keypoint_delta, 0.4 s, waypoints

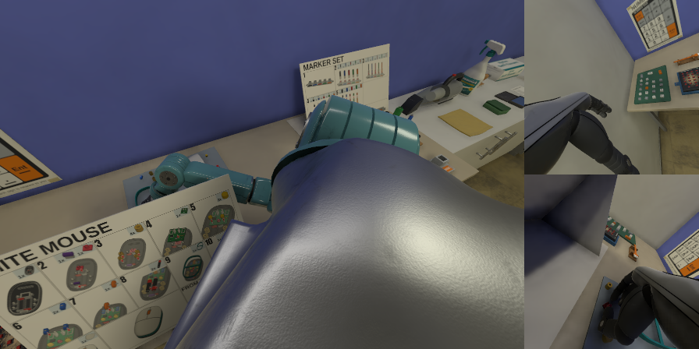R -296 568 248, 4 99 -11, -96 0 -29, 6, tips 18 32 106, 18 62 108, 6 43 74. L -487 214 -380, 0 100 0, 93 0 -36, 96, tips 15 12 123, 21 -106 124, 4 -106 125. Base. Head -69 51. Camera 1397, 0 78 63, 100 0 0

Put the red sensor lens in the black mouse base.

R500500500494499498506499502t500504501i501493500m500500501 B500500500
